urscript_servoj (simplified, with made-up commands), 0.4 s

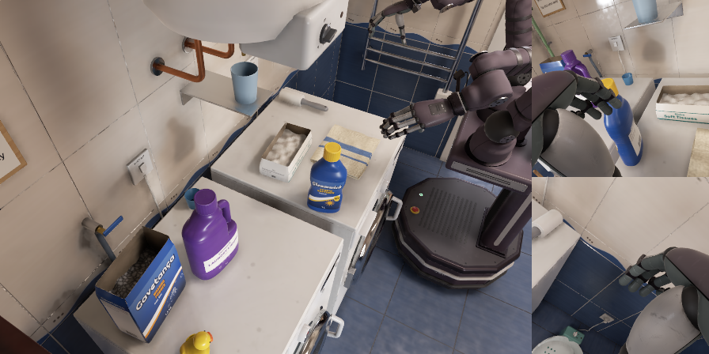R joints -31 21 18 92 -52 65 63, 562 51 1123, 0 0 -100, 100 0 0, 114, tips 15 -24 137, 21 109 141, 4 109 141, -13 110 136, -28 111 118. L joints 32 -25 -10 103 7 38 -8, 345 590 1140, 41 -9 -91, -71 -66 -25, 114, tips 15 24 137, 21 -109 141, 4 -109 140, -13 -110 136, -28 -111 118. Torso joints 406. Camera 244 1578 1899, 34 -59 -73, -87 -50 0
right: servoj([-0.5488, 0.3595, 0.3211, 1.6046, -0.9074, 1.1310, 1.1021])
right: rq_move(0)
right: set_thumb([0.015, -0.024, 0.137])
right: set_index([0.021, 0.109, 0.141])
right: set_middle([0.004, 0.109, 0.141])
right: set_ring([-0.013, 0.110, 0.136])
right: set_little([-0.028, 0.111, 0.118])
left: servoj([0.5542, -0.4446, -0.1683, 1.7980, 0.1189, 0.6663, -0.1406])
left: rq_move(0)
left: set_thumb([0.015, 0.024, 0.137])
left: set_index([0.021, -0.109, 0.141])
left: set_middle([0.004, -0.109, 0.140])
left: set_ring([-0.013, -0.110, 0.136])
left: set_little([-0.028, -0.111, 0.118])
set_torso([0.406])

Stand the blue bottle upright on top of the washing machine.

left: servoj([0.9008, -0.3604, 0.0870, 1.9506, 0.3027, 0.2113, 0.2712])
left: set_middle([0.004, -0.109, 0.141])
